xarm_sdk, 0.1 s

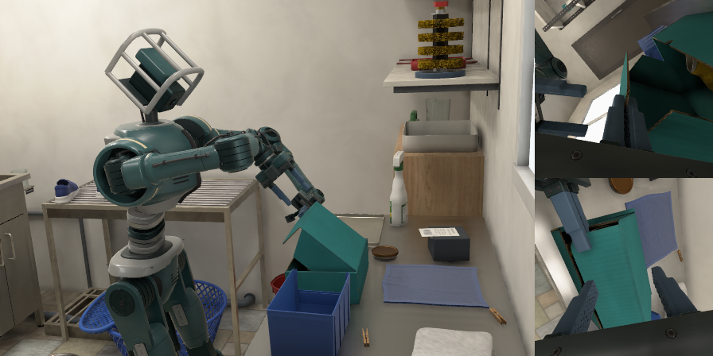R 440 61 1136, 65 1 -76, 76 -2 64, 65. L 447 109 1054, 3 -100 5, 74 -1 -68, 3. Base. Camera 805 -1575 1598, -26 94 -24, 97 25 -6
right.set_servo_cartesian([440.2, 61.1, 1135.6, 139.8, -1.2, 89.4])
right.set_gripper_position(499)
left.set_servo_cartesian([447.0, 108.9, 1054.2, -86.2, 47.3, -175.4])
left.set_gripper_position(20)
base.move(0.0, 0.0, 0.0)

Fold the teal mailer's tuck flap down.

right.set_servo_cartesian([451.8, 61.7, 1131.2, 139.9, 0.2, 90.3])
left.set_servo_cartesian([446.5, 108.9, 1054.8, -85.7, 47.7, -175.1])
left.set_gripper_position(134)
